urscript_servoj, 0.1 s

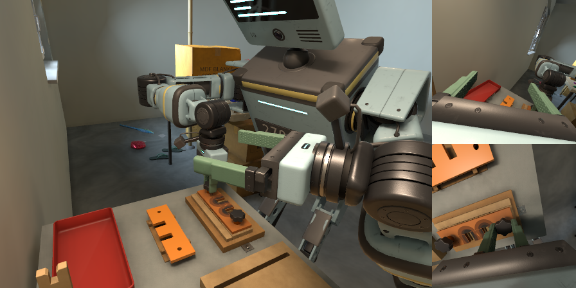R joints 120 25 -92 121 -92 89 114, 388 -56 65, 1 0 -100, -31 -95 -1, 31. L joints 75 30 -4 101 -78 74 -34, 565 182 306, 29 -96 -7, -96 -29 1, 110. Torso joints 355. Base. Camera 800 417 453, -62 -68 -38, -75 66 4
servoj([2.0934, 0.4373, -1.5986, 2.1092, -1.6090, 1.5449, 1.9926]) # right
rq_move(183) # right
servoj([1.3027, 0.5191, -0.0707, 1.7705, -1.3553, 1.2979, -0.5864]) # left
rq_move(0) # left
set_torso([0.355])
set_base([0.000, 0.000, 0.0000])

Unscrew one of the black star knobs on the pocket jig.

servoj([2.1086, 0.4328, -1.6068, 2.1061, -1.5982, 1.5440, 1.4995]) # right
rq_move(209) # right
servoj([1.3059, 0.5194, -0.0709, 1.7703, -1.3552, 1.2983, -0.5845]) # left
set_torso([0.354])
set_base([0.000, 0.000, 0.0001])
